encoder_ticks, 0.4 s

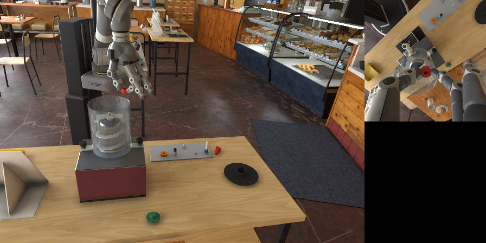R joints 50 27 -9 73 -24 96 -71, 401 -502 423, 2 0 -100, 96 -29 2, 21, tips 0 -22 176, 30 103 173, 0 23 178, -30 108 170. Torso joints 774. Base. Camera 800 -1384 787, -16 87 -47, 97 21 6
2620,2355,1947,2877,1776,3135,1240,21,0,-22,176,30,103,173,0,23,178,-30,108,170,774,0,0,2048

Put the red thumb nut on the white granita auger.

2672,2385,1927,2864,1798,3115,1224,6,0,-15,173,30,109,169,0,12,174,-30,109,170,774,0,0,2048
